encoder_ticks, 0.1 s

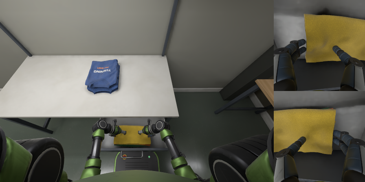R joints -14 -21 97 48 -70 89, 297 -73 718, 0 11 -99, 1 -99 -11, 73, tips 0 -46 146, 12 44 147, -12 44 147. L joints 5 -22 98 46 -84 76, 295 145 719, 0 -11 -99, 0 -99 11, 72, tips 0 45 145, 12 -44 147, -12 -44 147. Torso joints 675. Base. Head 0 57. Camera 101 0 1668, 54 0 -84, 0 -100 0
1888,1809,3149,2594,1248,3059,73,0,-46,146,12,44,147,-12,44,147,2105,1796,3159,2574,1097,2914,72,0,45,145,12,-44,147,-12,-44,147,675,0,0,2048,2048,2700

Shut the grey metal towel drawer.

1899,1807,3150,2594,1241,3051,72,0,-45,146,12,45,147,-12,45,147,2114,1796,3158,2573,1091,2907,73,0,45,146,12,-45,146,-12,-44,147,675,0,0,2048,2048,2700
